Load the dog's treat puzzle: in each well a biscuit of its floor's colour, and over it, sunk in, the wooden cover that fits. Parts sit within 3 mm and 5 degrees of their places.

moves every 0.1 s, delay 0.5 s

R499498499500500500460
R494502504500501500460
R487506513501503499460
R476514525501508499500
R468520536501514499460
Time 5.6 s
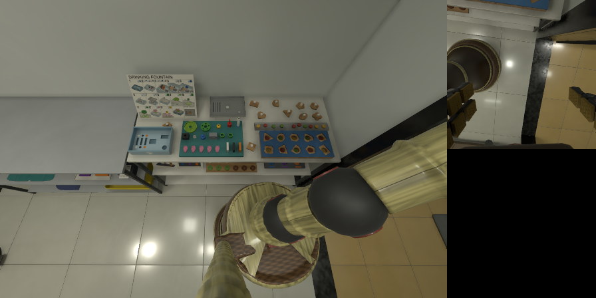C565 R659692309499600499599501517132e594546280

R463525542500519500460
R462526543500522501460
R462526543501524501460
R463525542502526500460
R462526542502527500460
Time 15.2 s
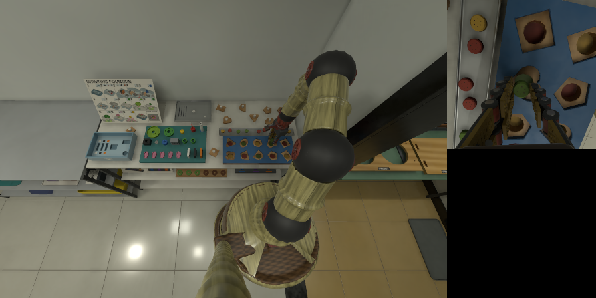C565 R578751377500600500525500403026e568585340

R499499499500500499514
hold
hold
hold
hold
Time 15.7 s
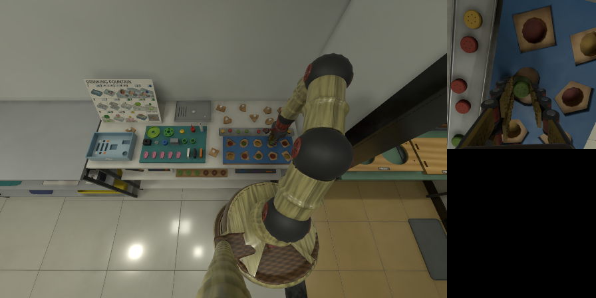C565 R578753377500600500526500403026e568586340

hold
hold
hold
R496492512500498500500
R492486527500497500500
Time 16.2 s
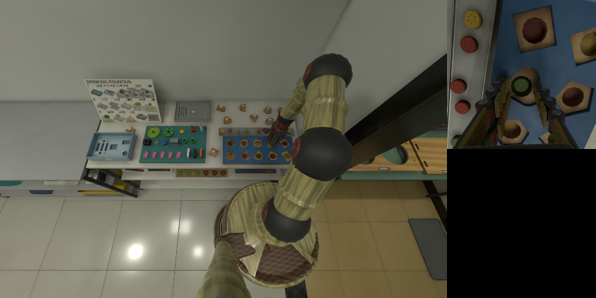C565 R578753377500600500526500403040e568586340

R486487548500494500500
R482494557500491500500
R483498554500491500500
R488500539500494500500
R494499520
hold
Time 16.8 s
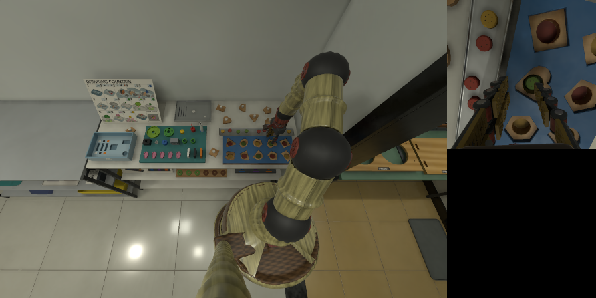C565 R576750384500600500528500404040e566585342

hold
hold
hold
R500512500
R500524500
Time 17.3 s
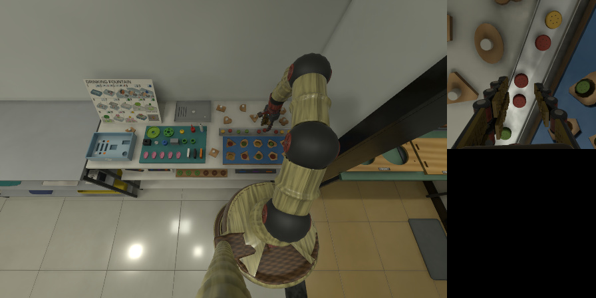C565 R571750404501600499538499408040e561592348

R500526498
R500517500
R500507498
hold
hold
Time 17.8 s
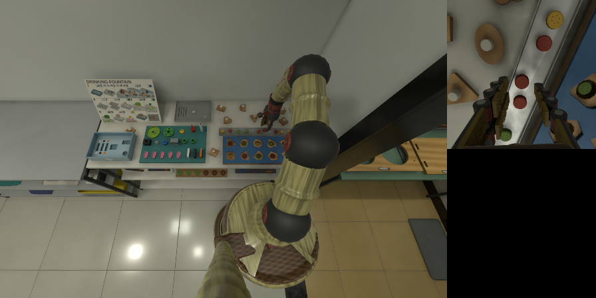C565 R571755404500600499538499408040e561596350

R499498499501500500485
hold
hold
hold
hold
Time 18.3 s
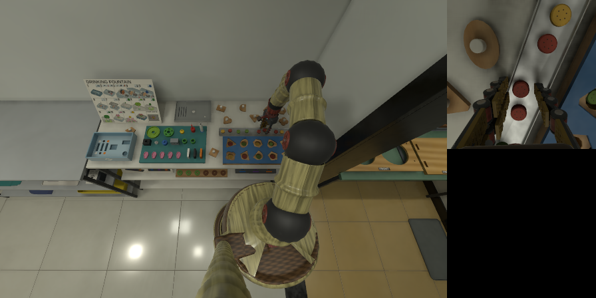C565 R571760404500600499538499408040e561600351

hold
hold
hold
hold
hold
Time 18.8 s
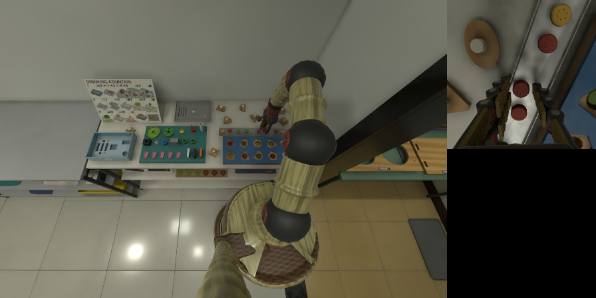C565 R571760404500600500538500408026e561600351

R499486497
R500474494
R502465485
R504466473
R505473464
R506482457
R507493449
R508499444
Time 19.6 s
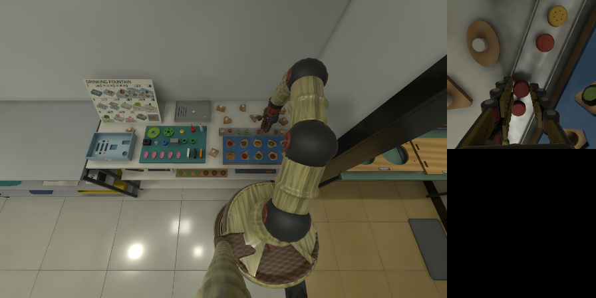C565 R571754402500600501538500408026e561592347

R509504441
R508507442
R508511446
R506514453
R504515469
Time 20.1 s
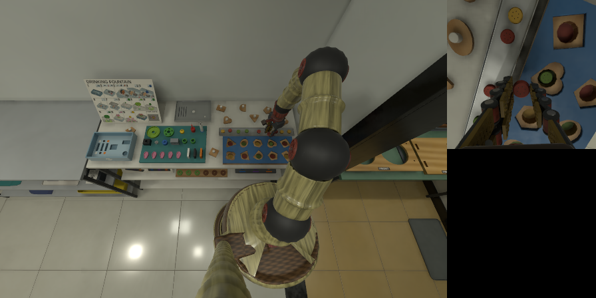C565 R574745383500600501538501408026e564579338

R502513484
R500507495
hold
hold
hold
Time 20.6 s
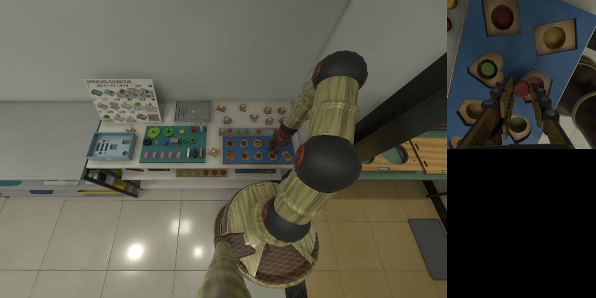C565 R578750357500600501538501408026e570580333

hold
hold
hold
R498498499500500500514
hold
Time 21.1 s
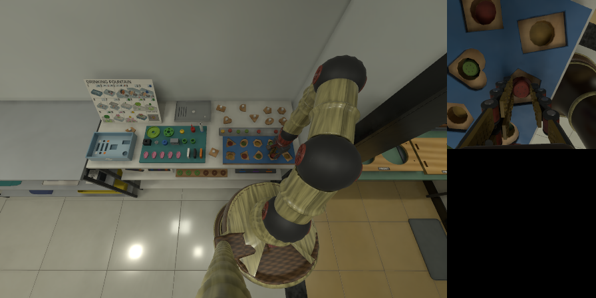C565 R578753355500600500538500408026e571581333

hold
hold
hold
hold
hold
hold
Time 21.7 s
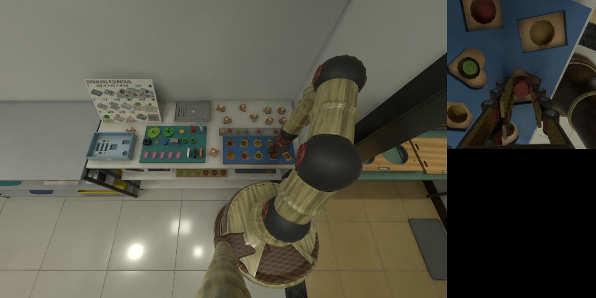C565 R578753355500600500538500408026e571581333

R502492509500499500500
R505486521
R510487540500497500500
R512494551500496500500
R514498559500495500500
R515498560500494500500
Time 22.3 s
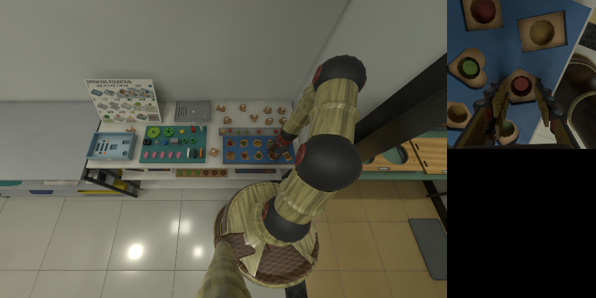C565 R578753355500600500538500408040e571581333

R515497559501494500500
R514497556501495500500
R510498545501497500500
R507499532501498500500
R503499516
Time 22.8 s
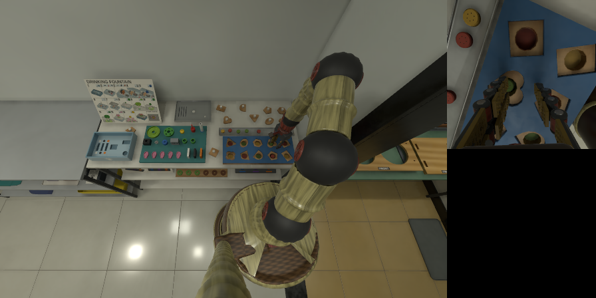C565 R584750378500600499544499410040e571585340

hold
hold
hold
hold
R500499499
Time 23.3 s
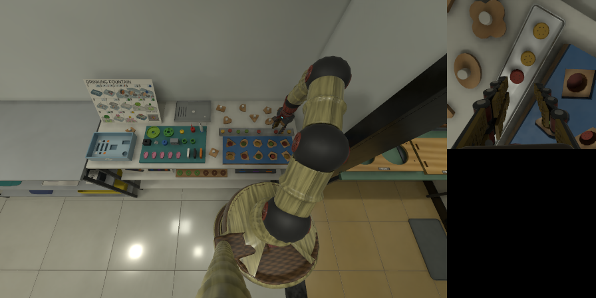C565 R589750401499600499550500413040e572593346

hold
R500499498
R500499498
hold
hold
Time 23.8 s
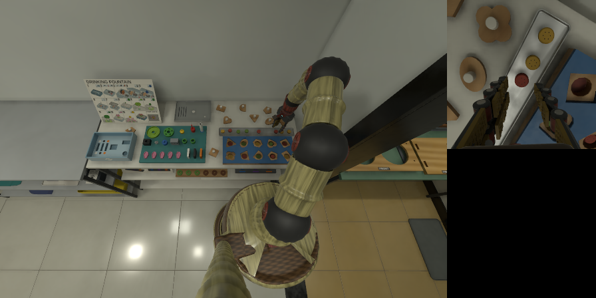C565 R590750401500600500550500413040e572592346

hold
R499511499
R499523499
R499526498
R499517500
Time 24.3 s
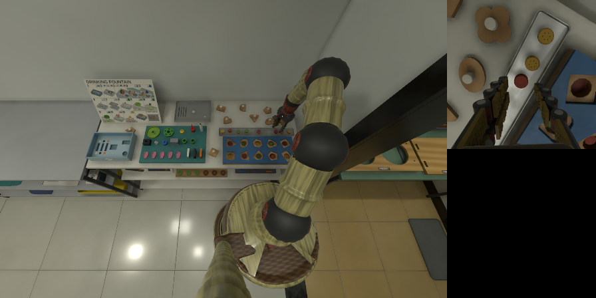C565 R590750401500600500550500413040e573593346

R499507499
R499501498
hold
R500498499500500499485
hold
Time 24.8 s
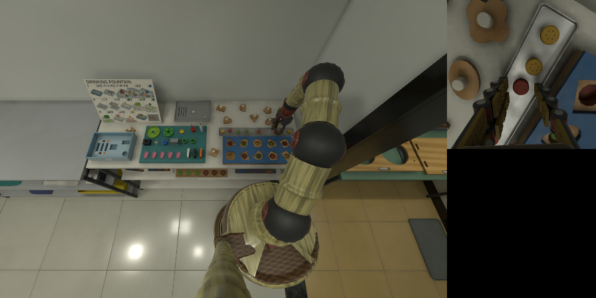C565 R590760401499600499550500413040e573600348

hold
hold
hold
R499498498
hold
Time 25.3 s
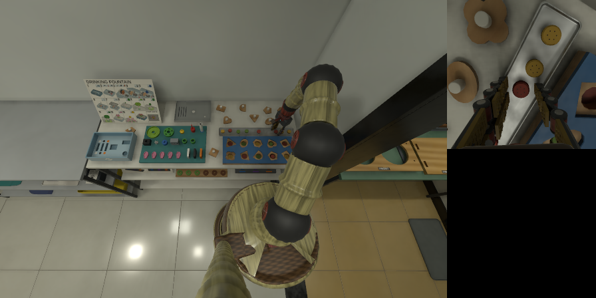C565 R590760401500600500550500414040e573601349

hold
hold
hold
hold
R499498499
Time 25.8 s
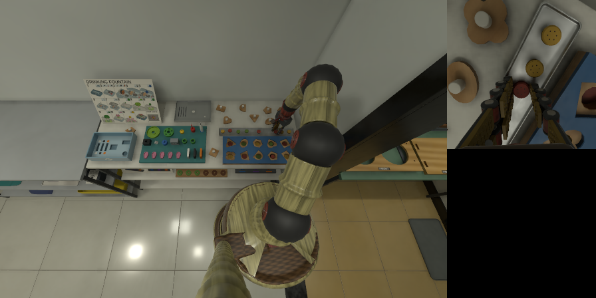C565 R590760401500600500550500413026e573601349

hold
R498497499
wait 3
R500485499
R500471498
R503463493
R506467483
R513479469
R519492457
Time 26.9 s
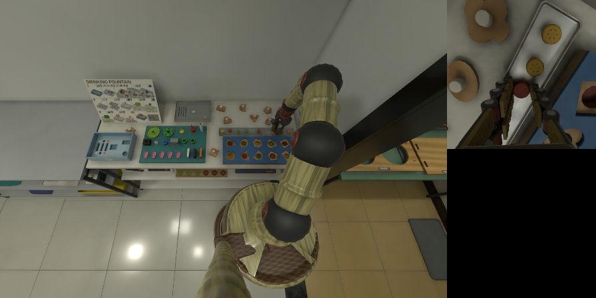C565 R589760401500600500550500413026e573600349

R522507450
R520513454
R513515468
R506512484
R501507494
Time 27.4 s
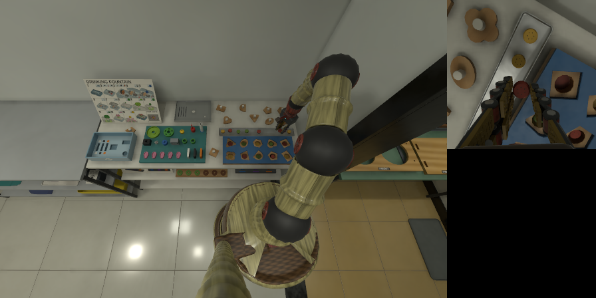C565 R595746390500600500550500413026e576586340

hold
hold
hold
hold
R499498499
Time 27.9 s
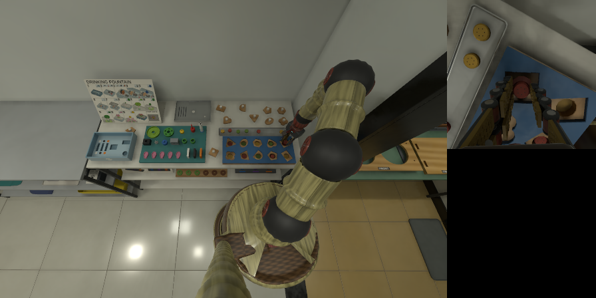C565 R600753377500600500550500413026e582588337

R498498500500500500514
hold
hold
hold
hold
hold
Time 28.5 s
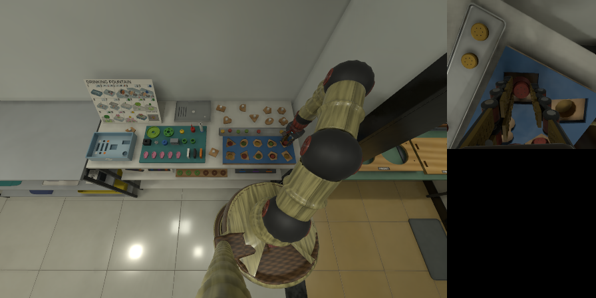C565 R600753377500600500550500413026e582588337

hold
hold
R505492510
R511486523
R520487542
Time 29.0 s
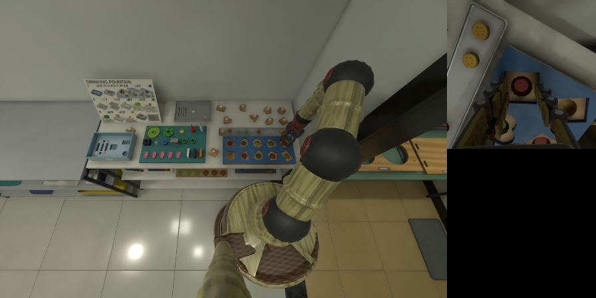C565 R600753377500600500550500413040e582588337

R524494551
R523499548
R517500536
R508499517
R502497504
hold
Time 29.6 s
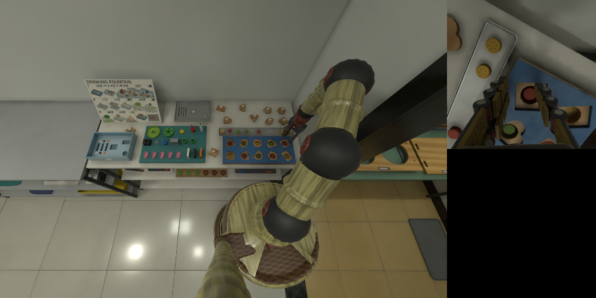C565 R605750386500600500550500413040e583589339

hold
hold
hold
hold
R500499500
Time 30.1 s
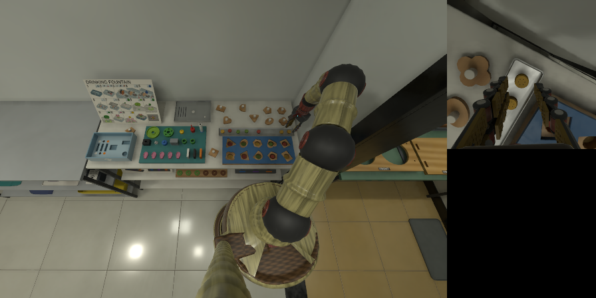C565 R611750401500600499550499413040e584596343

hold
hold
hold
R499511499
R499523499
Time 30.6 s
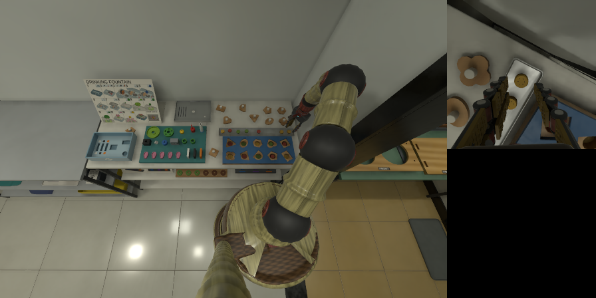C565 R612750401500600500550500413040e585597344

R499527498
R500517500
R499507499
hold
hold
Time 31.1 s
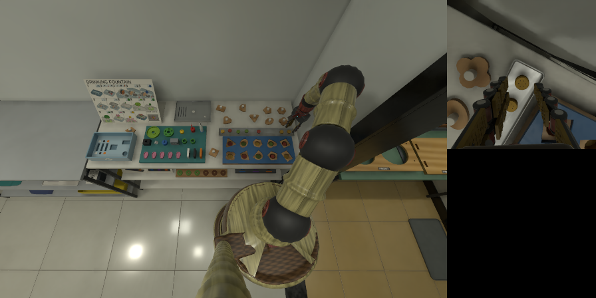C565 R612755402500600499550500413040e586601346

R499498498501499500485
hold
R500499499500500500500
hold
R499498499
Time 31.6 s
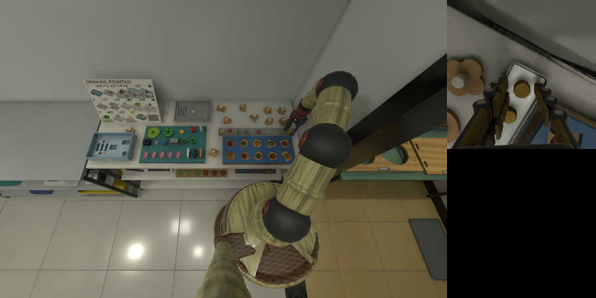C565 R612760401500600500550500413040e586605346

hold
hold
hold
hold
hold
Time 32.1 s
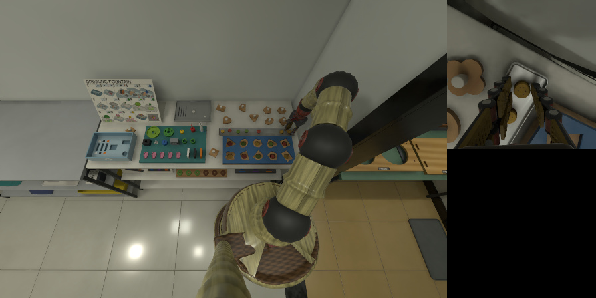C565 R612760401500600500550500414026e586605346

R499497499
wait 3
R500486499
R499473497500499500500
R498463492500497500500
R495465482500496500500
R492472470500495500500
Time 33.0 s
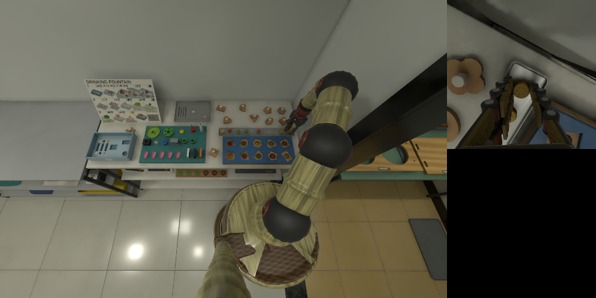C565 R612760401500600500550500414026e586604346

R489481459500494500500
R487492448499492500500
R486499443499491500500
R485505441499491500500
R485508442499491500500
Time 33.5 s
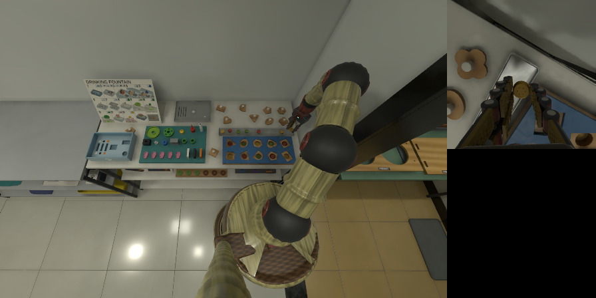C565 R610746395500600501555500416026e584590340

R486512446499492500500
R488515453499494500500
R492515469500497500500
R496513484
R498507495499499500500
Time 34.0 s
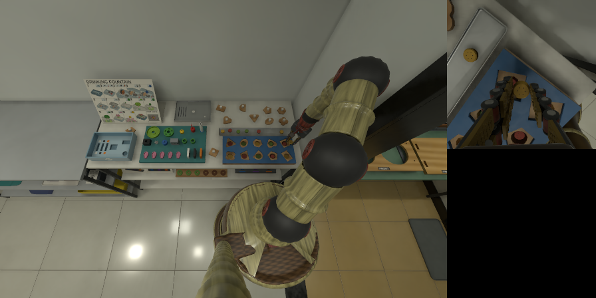C565 R604746368500600501567500425026e584580331

hold
hold
hold
R499498498
hold
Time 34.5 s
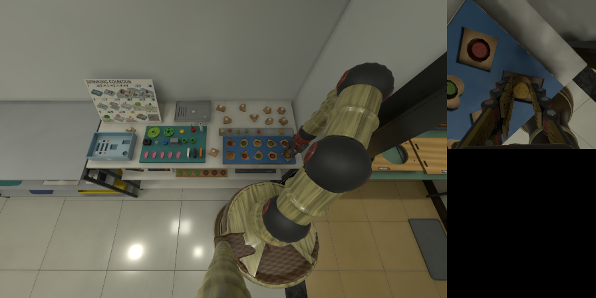C565 R600753355500600500571500430026e586583329

hold
R499499499
hold
hold
hold
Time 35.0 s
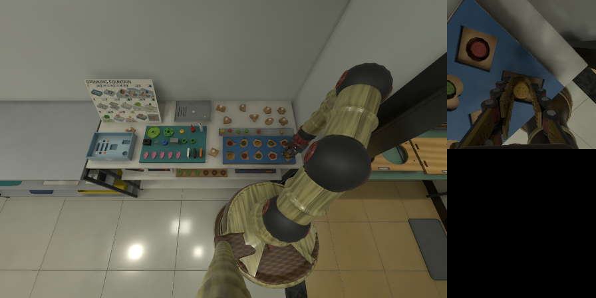C565 R600753355500600500571500430026e585583329

hold
R499498499501500500514
hold
hold
hold
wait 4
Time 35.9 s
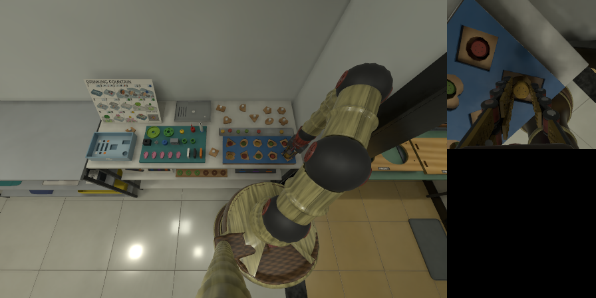C565 R600753355500600500571500430026e585583329

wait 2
R492490505500500500530
R484481512
R479477518
R479482515500500501500
R487492508503500504500
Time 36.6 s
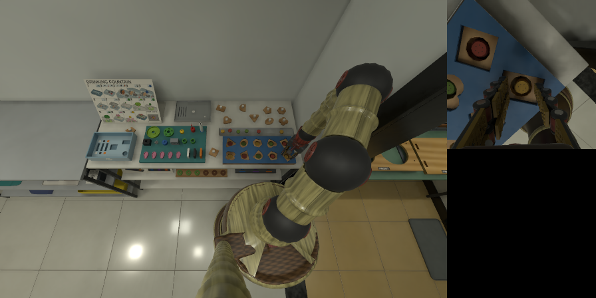C565 R600753355500600500571500430040e585583329

R497501500506500508500
R503506496509500510500
R504508496511500511500
R503510496512500511500
R501512497509500507500
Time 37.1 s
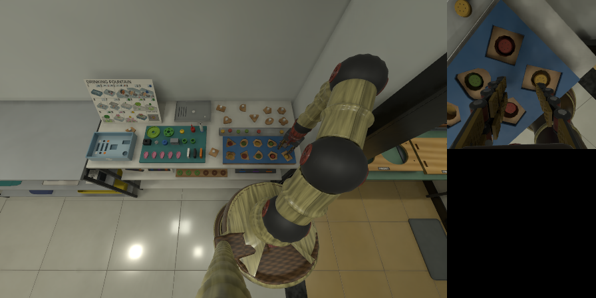C565 R593746362499600501571502430054e579577329

R500512499
R499511500
R500508500
R500504499
hold
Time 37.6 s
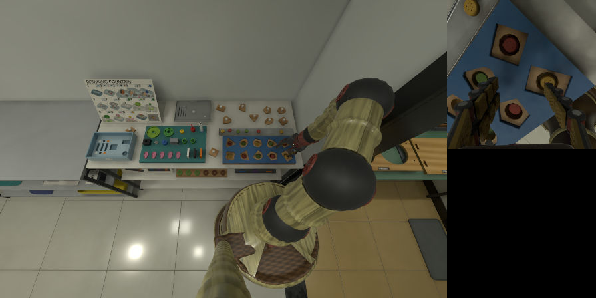C565 R593751361482597517569525432070e584587317

R500498500
R501499502
hold
R500497500
R499491499
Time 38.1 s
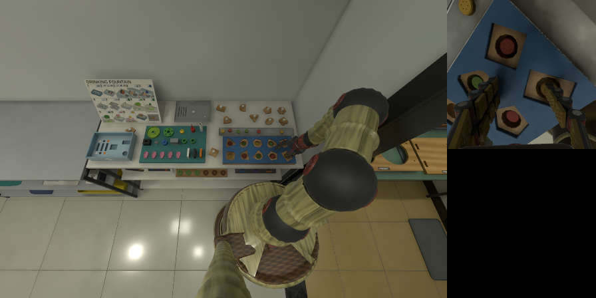C565 R593755361482597518569525432070e584590316

R499485499499500499500
R498482499495500495500
R497483501491500492500
R496486502490500490500
R496489502490500491500
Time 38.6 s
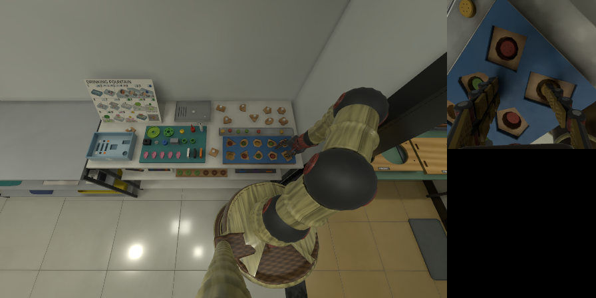C565 R594754362482597518569525432070e584589317

R496490501491500491500
R498492500494500494500
hold
R500498498
hold
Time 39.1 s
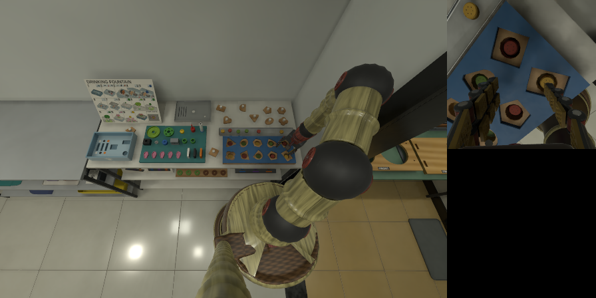C565 R593747362494600505571508430070e581578329

hold
hold
hold
R499498500
R499498500
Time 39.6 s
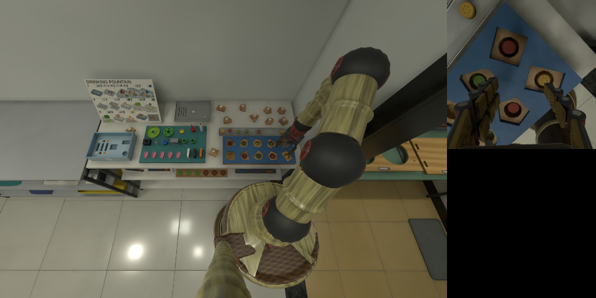C565 R593745363500600500571500430070e579576333

hold
hold
R499499497
R498499495
R498501495503500503500
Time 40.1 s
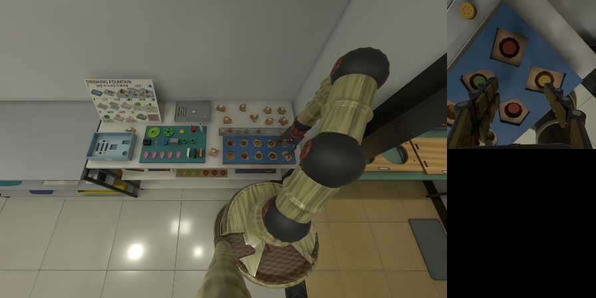C565 R593745363500600500571500430070e579576333

R500503496506500506500
R503505496508500507500
R503506496510500509500
R502509496512500511500
R501511497510500509500
R500512498
